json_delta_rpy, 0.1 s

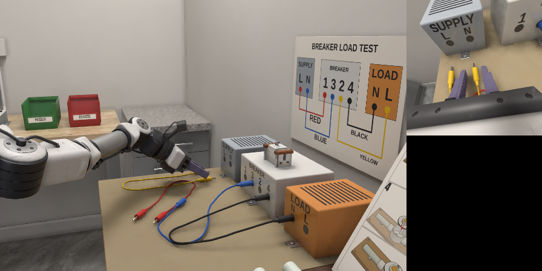R 840 -217 32, 77 -27 -58, -33 -94 0, 30. Camera 213 -1001 401, 61 75 -25, 78 -63 -1

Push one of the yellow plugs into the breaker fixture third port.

{"arm": {"position": {"x": 1.8, "y": -0.5, "z": -4.5}, "rotation": {"roll": 0.0, "pitch": 0.0, "yaw": 0.2}}}
